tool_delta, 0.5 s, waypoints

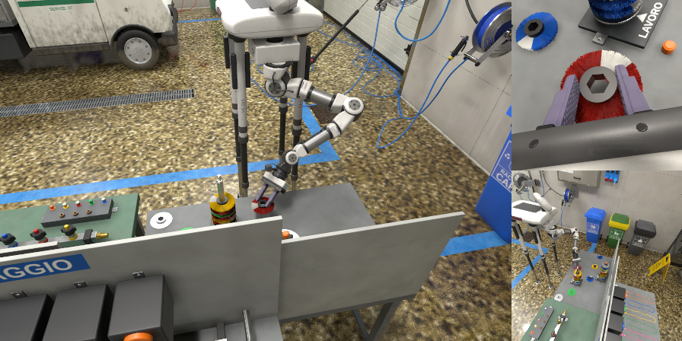R 13 987 957, -54 62 -57, -73 0 68, 43. Base. Camera 1079, -1 65 76, 100 2 0

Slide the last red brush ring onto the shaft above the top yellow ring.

R679513424520500484490 B500500500
